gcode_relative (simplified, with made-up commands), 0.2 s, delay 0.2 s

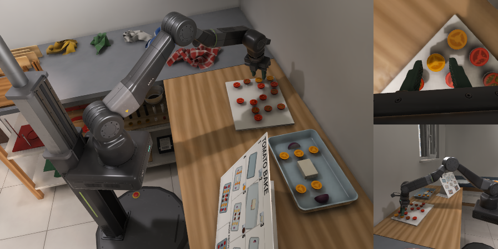R 653 482 58, 14 22 -97, 85 -53 0, 44. Base. Camera 540 -705 938, -17 69 -71, 99 11 -13

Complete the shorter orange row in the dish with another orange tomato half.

G91 G1 X0.0 Y-0.4 Z-10.2
